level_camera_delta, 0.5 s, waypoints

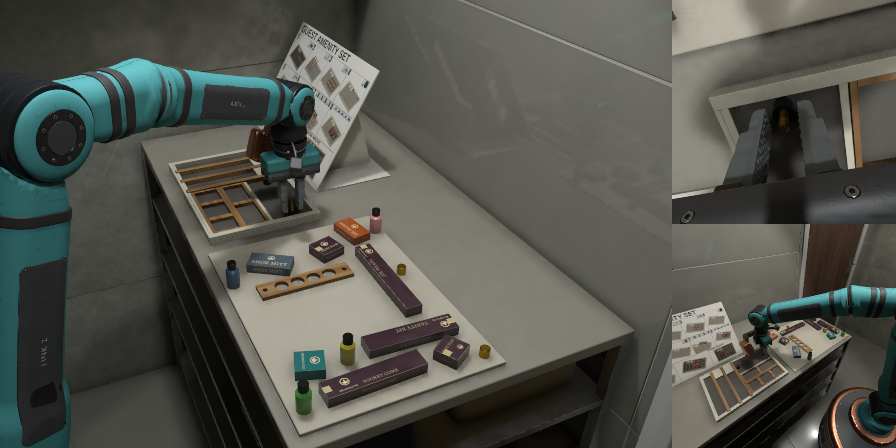R -89 704 1194, 0 100 0, -91 0 -42, 23. Camera 744, 0 53 85, 100 -1 0

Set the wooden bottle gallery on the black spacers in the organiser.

R517462420500436500500
